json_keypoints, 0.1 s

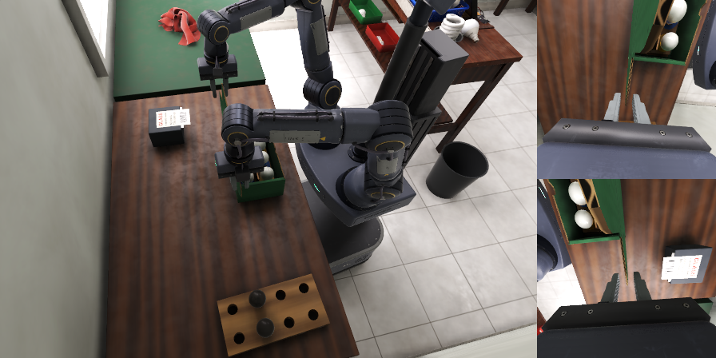R 434 -226 206, 0 0 -100, 99 -17 0, 25. L 490 124 206, 1 0 -100, -99 15 0, 21. Camera 636 579 944, -25 -50 -83, -92 38 5
{"right": {"points": [434.1, -225.8, 325.7, 411.4, -221.9, 205.8, 455.8, -229.4, 205.7]}, "left": {"points": [489.8, 123.8, 325.8, 470.3, 126.7, 205.7, 510.5, 120.7, 205.9]}}

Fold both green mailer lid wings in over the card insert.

{"right": {"points": [432.7, -225.6, 312.3, 418.1, -222.8, 192.3, 446.6, -228.1, 192.2]}, "left": {"points": [487.9, 123.8, 312.3, 473.6, 125.8, 192.2, 503.1, 121.8, 192.3]}}
